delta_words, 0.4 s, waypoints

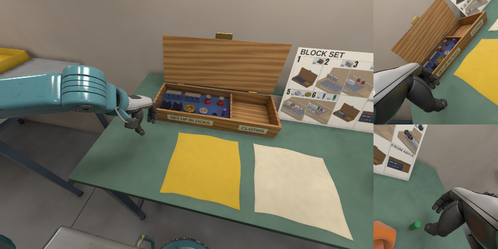R 777 358 163, 3 100 2, 84 -4 54, 39, tips 15 20 124, 21 74 125, 4 75 125. L -127 349 312, 0 100 0, -39 0 -92, 40, tips 15 -19 124, 21 -74 125, 4 -74 126. Base. Head 12 48. Camera 493, 0 74 67, 100 0 0

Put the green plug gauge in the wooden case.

R left 1 down 23 away 1t500499500i500500500m500500500 L right 0 open 1t500500500i500500500m500500500
